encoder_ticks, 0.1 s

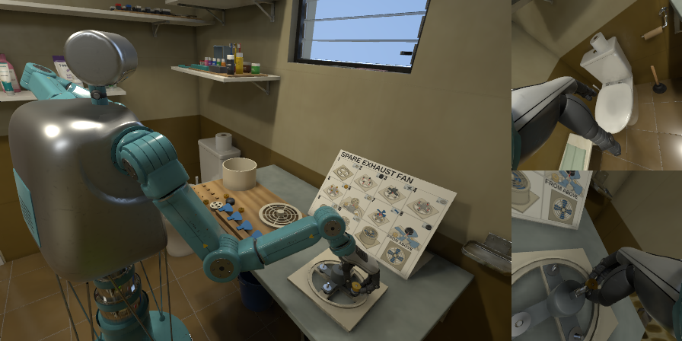R joints 21 24 42 91 -5 -83 21, 394 -650 49, 1 0 -100, 40 -91 0, 19, tips 14 29 124, 24 63 125, 7 62 125. L joints 28 112 -45 136 45 -49 86, 365 447 157, 0 0 -100, -91 -42 0, 96, tips 15 12 123, 21 -106 124, 4 -106 125. Torso joints 317. Base. Camera -194 -767 627, 69 59 -42, 66 -75 4
2284,2325,2523,3079,1994,1108,2290,19,14,29,124,24,63,125,7,62,125,2367,3319,1538,3597,2564,1495,3023,96,15,12,123,21,-106,124,4,-106,125,317,0,0,2048

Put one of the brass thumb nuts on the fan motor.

2256,2343,2531,3083,2076,1130,2207,21,14,28,124,24,65,125,7,64,125,2369,3321,1537,3598,2563,1497,3024,96,15,12,123,21,-106,124,4,-106,125,316,0,0,2048
